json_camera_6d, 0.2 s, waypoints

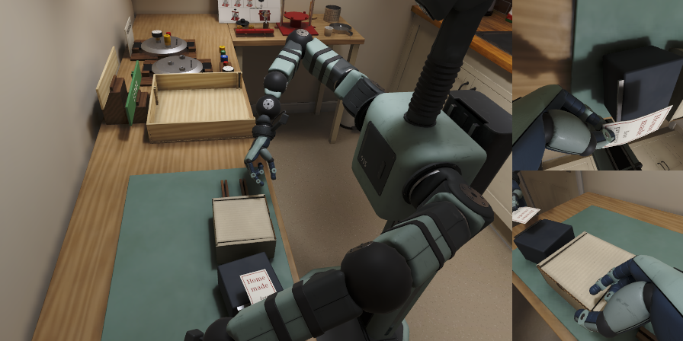R 28 23 923, 44 90 2, -88 43 -21, 13, tips 13 21 104, 13 57 106, 5 37 63, -8 34 56. L 10 279 660, 39 -59 70, 5 -75 -66, 0, tips 12 -33 104, 14 -42 105, 6 -37 62, -9 -34 54. Base. Camera 1619, 5 -75 -66
{"right": {"position": [0.028, 0.023, 0.923], "rotation": [0.203, -0.073, -0.977, -0.876, 0.432, -0.214], "gripper": 0.013, "thumb": [0.013, 0.021, 0.104], "index": [0.013, 0.057, 0.106], "middle": [0.005, 0.037, 0.063], "ring": [-0.008, 0.034, 0.056]}, "left": {"position": [0.010, 0.279, 0.660], "rotation": [-0.918, -0.296, 0.263, 0.053, -0.749, -0.660], "gripper": 0.000, "thumb": [0.012, -0.033, 0.104], "index": [0.014, -0.042, 0.105], "middle": [0.006, -0.037, 0.062], "ring": [-0.009, -0.034, 0.054]}, "base": [0.000, 0.000, 0.000]}

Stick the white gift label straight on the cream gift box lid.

{"right": {"position": [0.028, 0.023, 0.923], "rotation": [0.202, -0.073, -0.977, -0.876, 0.432, -0.214], "gripper": 0.014, "thumb": [0.013, 0.021, 0.104], "index": [0.013, 0.057, 0.106], "middle": [0.005, 0.037, 0.062], "ring": [-0.008, 0.035, 0.055]}, "left": {"position": [0.019, 0.253, 0.656], "rotation": [-0.949, -0.211, 0.233, 0.011, -0.764, -0.645], "gripper": 0.000, "thumb": [0.013, -0.044, 0.101], "index": [0.016, -0.031, 0.101], "middle": [0.006, -0.037, 0.059], "ring": [-0.009, -0.034, 0.052]}, "base": [0.000, 0.000, 0.000]}
